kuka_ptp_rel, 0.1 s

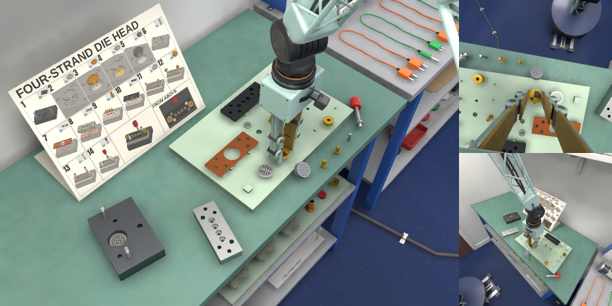R joints 21 46 107 0 27 -24, 734 -275 62, 1 0 -100, -4 100 0, 38. Torso joints 148. Camera 293 377 1041, 42 -44 -79, -72 -69 0

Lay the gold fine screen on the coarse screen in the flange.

PTP_REL {A1 -1.15, A2 -0.54, A3 0.41, A4 0.04, A5 0.10, A6 1.11}
GRIP(28.6)
